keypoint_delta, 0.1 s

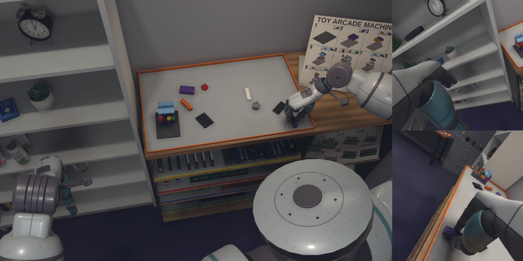R 391 1151 820, -4 100 0, -99 -3 -13, 1, tips 21 42 153, 24 73 155, 9 54 82. L -370 908 406, 0 100 0, 47 0 -88, 119, tips 21 14 152, 30 -130 154, 6 -130 154. Camera 1183, 0 83 55, 100 0 0

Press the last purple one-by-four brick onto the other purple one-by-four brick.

R495483501496499499505500500t501510497i502491497m500500498 L500500500
